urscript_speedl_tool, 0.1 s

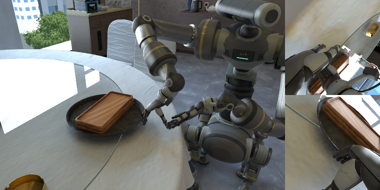R 55 527 766, 14 98 -11, -91 18 38, 81, tips 13 -11 103, 17 88 104, 3 90 105, -10 90 102, -24 88 86. L 123 427 740, -91 -39 14, 41 -90 15, 41, tips 57 -74 73, 29 -123 78, 5 -132 82, -19 -125 78, -41 -104 69. Camera 553, 0 46 89, 100 -1 0

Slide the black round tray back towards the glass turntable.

speedl(in_tool([0.000, 0.083, -0.013, 0.00, 0.00, 0.00]), a=5) # right
rq_move(0) # right
set_thumb([0.000, 0.000, 0.000]) # right
set_index([0.000, 0.000, 0.000]) # right
set_middle([0.000, 0.000, 0.000]) # right
set_ring([0.000, 0.000, 0.000]) # right
set_little([0.000, 0.000, 0.000]) # right
speedl(in_tool([0.000, 0.000, 0.000, 0.00, 0.00, 0.00]), a=5) # left
rq_move(124) # left
set_thumb([0.000, 0.000, 0.000]) # left
set_index([0.000, 0.000, 0.000]) # left
set_middle([0.000, 0.000, 0.000]) # left
set_ring([0.000, 0.000, 0.000]) # left
set_little([0.000, 0.000, 0.000]) # left
